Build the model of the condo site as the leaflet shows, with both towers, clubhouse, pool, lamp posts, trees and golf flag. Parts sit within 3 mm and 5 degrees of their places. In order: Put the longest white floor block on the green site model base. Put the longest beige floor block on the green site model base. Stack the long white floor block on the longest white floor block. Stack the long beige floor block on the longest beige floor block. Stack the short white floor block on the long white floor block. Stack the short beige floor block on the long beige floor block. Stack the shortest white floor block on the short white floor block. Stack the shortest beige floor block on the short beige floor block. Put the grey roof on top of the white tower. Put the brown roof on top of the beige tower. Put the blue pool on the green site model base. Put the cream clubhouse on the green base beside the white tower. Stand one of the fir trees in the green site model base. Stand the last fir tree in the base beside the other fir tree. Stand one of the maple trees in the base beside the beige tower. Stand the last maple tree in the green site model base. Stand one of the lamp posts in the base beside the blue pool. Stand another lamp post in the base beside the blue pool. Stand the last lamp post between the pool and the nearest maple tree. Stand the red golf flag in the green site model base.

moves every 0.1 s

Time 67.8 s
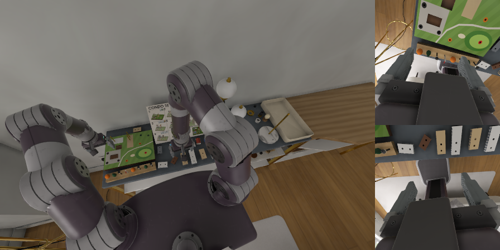C557 R496682327500600499594501533094e505555312 L384690333500600499594501534094e409574295

R499500497 L500500497
B504500493
B512500479
B521499464
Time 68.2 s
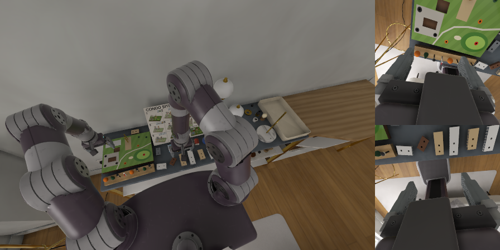C557 R495682328499600499594501533094e504555314 L383689334500600499594500534094e407574297

B525499459
B521499468
B510500486
L499502504
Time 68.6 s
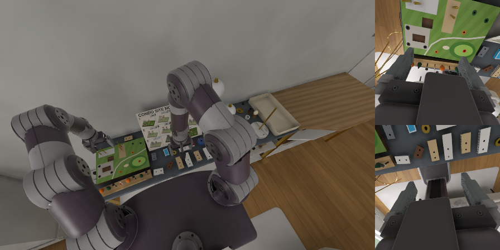C556 R495682334500600499594500534094e505555322 L383689340501600499594500534094e409576306

R504502506500500500500
hold
hold
hold
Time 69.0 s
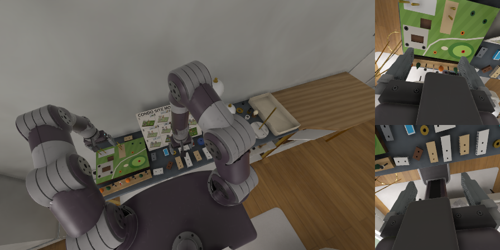C556 R494682335500600499594501534094e503556323 L383689341500600498594501534094e407577306

hold
hold
hold
hold
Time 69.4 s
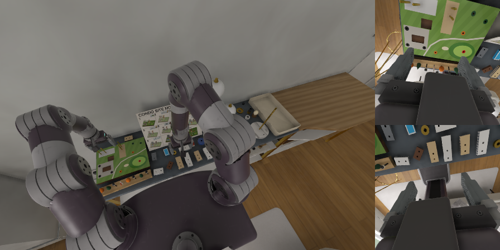C556 R495682335500600499594500534094e504556323 L383690341500600499594500534094e408577307

hold
R501503500e500504501 L501503500e500505501
R501510499e500511501 L501510499e500512501
R501518499e500518501 L501517499e500519500
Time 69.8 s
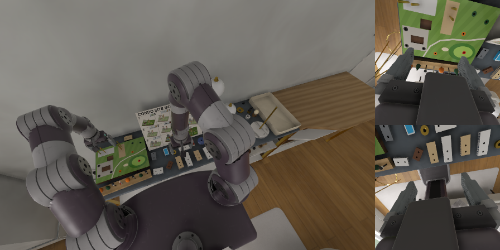C556 R495683335500600499594500534094e504555324 L383690341500600499594500534094e408576307

R501523499e499524501 L501522499e500524501
R501525499e499526502 L501525499e499526501
R501524499e499525501 L501524499e499525501
R501522500e500523501 L500522500e500524501
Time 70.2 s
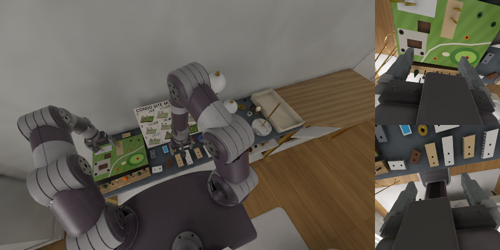C556 R495684335500600499594500534094e503556324 L383691341500600499594500534094e407577307

R501521500e500523501 L501521499e500523501
R501521499e500522501 L501520499e500522500
R501520499e500521500 L501519499e500522500
R501520499e500521500 L501519500e500522500
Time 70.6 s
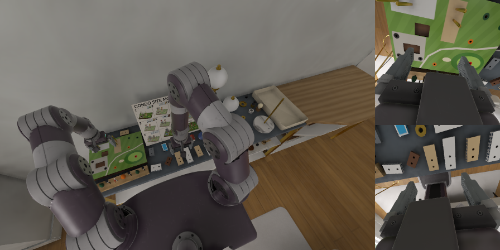C556 R495684335500600499594500534094e503556324 L383691341500600499594500534094e407577307

R501519499e501521499 L501519500e500521500
R500515499e502517497 L501515499e501518499
R500508500e502510498 L501507499
hold
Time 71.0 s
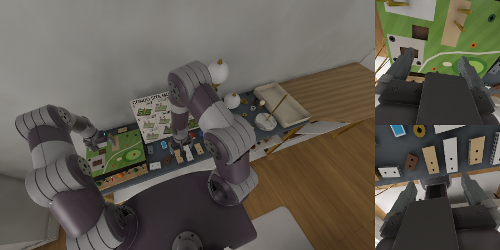C556 R495682335500600499594500534094e504556323 L383689341500600499594500534094e408577306

hold
R501500499
hold
hold
R507499501 L508500499
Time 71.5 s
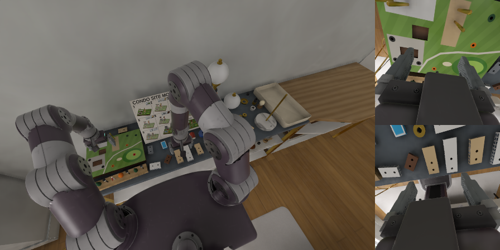C556 R495682335500600499594500534094e504556323 L383689341500600499594500534094e408577306

R517499505500501500500 L518501500500500500460
R533500509500503500500 L534502502500500500460
R549500512500504500500 L551504502500500500463
R560500509501504500500 L561505503
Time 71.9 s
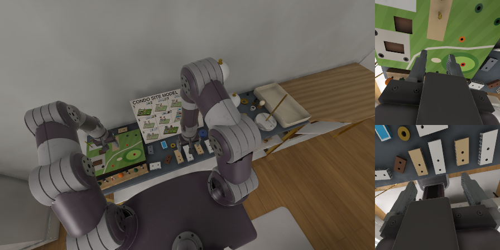C556 R507682339500600499595501530094e514556327 L397691342500600499594501534042e416575309

R563500504501505500500 L564505503
R563501497500505499500e548500503 L564505502e521499508
R563501490500505499500e549501500 L563506502501500499500
R561500483500505500500e550499504 L563506502
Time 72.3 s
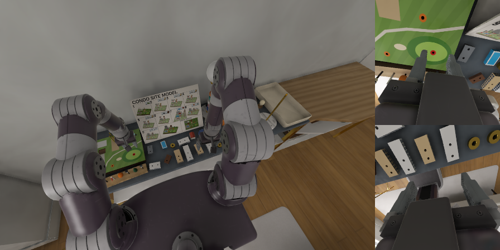C556 R533681339500600499597500524094e534554329 L423693344499600499594501534042e431573314

R558499477500505500500 L563505503
R556499475500505499500 L563506503
R556498472500506498500 L563506501
R554496469500506499500 L562505502
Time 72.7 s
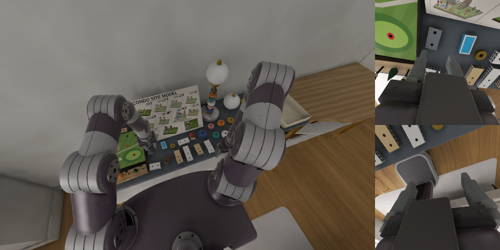C556 R557684328499600500599501516094e555556323 L449697345499600499594502534042e450576317

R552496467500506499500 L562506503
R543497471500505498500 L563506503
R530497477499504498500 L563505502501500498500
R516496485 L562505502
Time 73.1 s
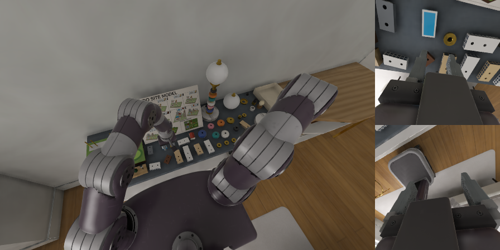C556 R574684316499600500600501509094e569556311 L476700347499600500594501534042e468580316

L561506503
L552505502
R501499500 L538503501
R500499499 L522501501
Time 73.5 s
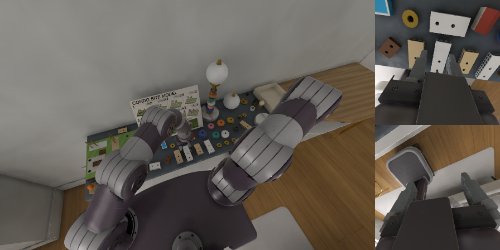C556 R576683314500600500600500508094e568556308 L498702348499600500594501534042e481586314

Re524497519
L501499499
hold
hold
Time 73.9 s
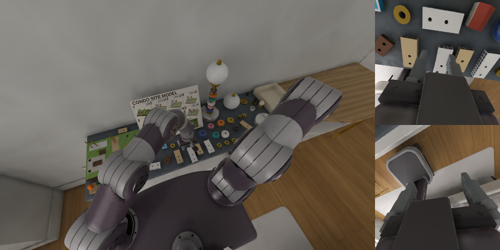C556 R576683314500600500600500508094e568556308 L500702348500600500594500534042e483587314

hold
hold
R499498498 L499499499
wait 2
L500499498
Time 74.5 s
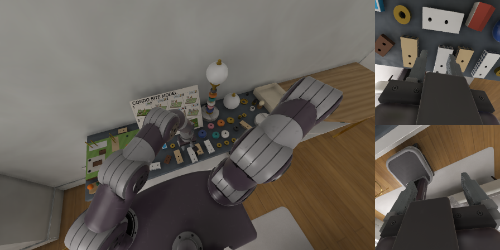C556 R576683314500600500600500508094e568556308 L500702348500600500594500534042e482587314

L506499494
L513499489500499500500
L516499487
L515500487
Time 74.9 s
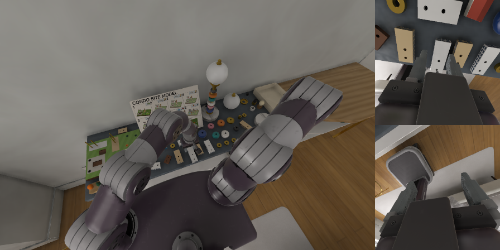C556 R576683314500600500600500508094e568556308 L505702345500600500594500535042e486586311

L509500492
L503499497
hold
hold
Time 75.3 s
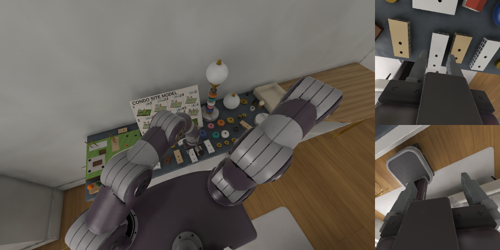C556 R576683314500600500600500508094e568556308 L507702343500600500594500535042e487586310

L499508499
L500516499
L500519499
L500517500
